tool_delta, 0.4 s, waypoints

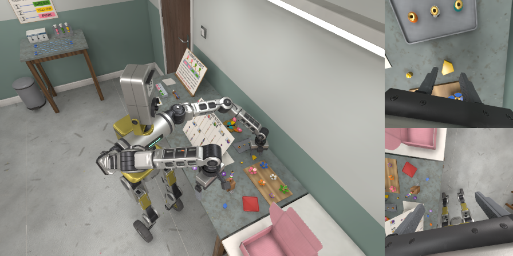R 67 830 459, 0 100 0, -68 0 -73, 110. L 426 1252 934, 0 100 0, 100 0 2, 47. Base. Camera 1296, 0 73 68, 100 0 0

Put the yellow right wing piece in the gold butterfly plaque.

R500500500 L497500526500500502493 B500500500
